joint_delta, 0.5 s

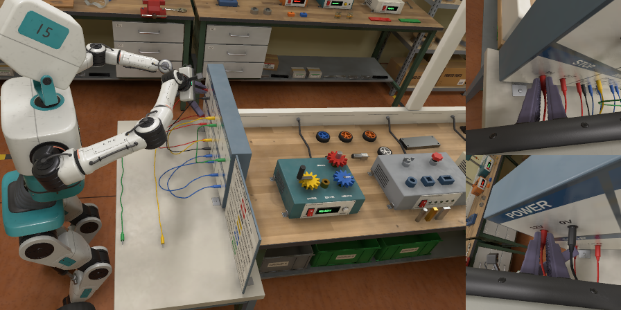R joints 106 2 -97 67 -108 46 -74, 671 149 235, 68 45 -58, -14 -69 -71, 11. L joints 84 45 -90 70 -52 43 -172, 676 163 93, 44 -68 -58, -15 -69 70, 11. Torso joints 319. Base. Camera 116 -1150 1204, 37 63 -68, 91 -39 13

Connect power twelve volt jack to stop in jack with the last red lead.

R500501500501500499500515 L498501502500502498499511 B500500500
